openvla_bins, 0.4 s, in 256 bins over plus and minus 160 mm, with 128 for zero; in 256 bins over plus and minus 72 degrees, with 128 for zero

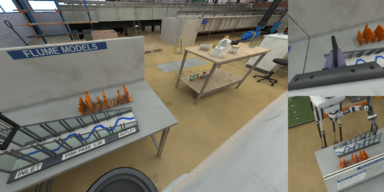R -573 76 324, -32 -5 95, 92 -27 30, 11. Base. Camera 590, 0 -74 -67

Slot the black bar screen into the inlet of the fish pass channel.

129 144 141 128 128 128 0 128 128 128
